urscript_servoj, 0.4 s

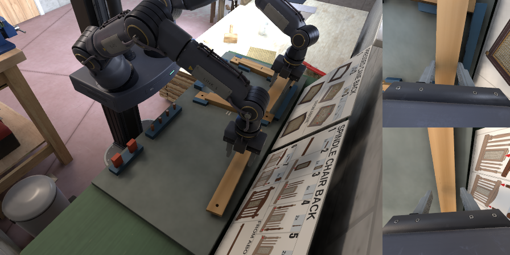R joints -5 60 -9 59 -14 63 -87, 629 -199 82, -1 0 -100, 100 8 -1, 60. L joints 7 63 19 54 -37 78 -73, 609 197 85, -15 0 -99, 99 0 -15, 46. Torso joints 527. Base. Camera 752 -663 719, -37 56 -74, 84 54 0
servoj([-0.0930, 1.0415, -0.1521, 1.0214, -0.2492, 1.1058, -1.5162]) # right
rq_move(116) # right
servoj([0.1189, 1.0925, 0.3320, 0.9463, -0.6403, 1.3686, -1.2739]) # left
rq_move(149) # left
set_torso([0.527])
set_base([0.000, 0.000, 0.0000])

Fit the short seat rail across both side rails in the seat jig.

servoj([-0.0897, 1.0511, -0.1514, 1.0212, -0.2500, 1.0927, -1.5146]) # right
servoj([0.1212, 1.1143, 0.3251, 0.9294, -0.6449, 1.3681, -1.2805]) # left
rq_move(172) # left
set_base([0.000, 0.000, -0.0003])
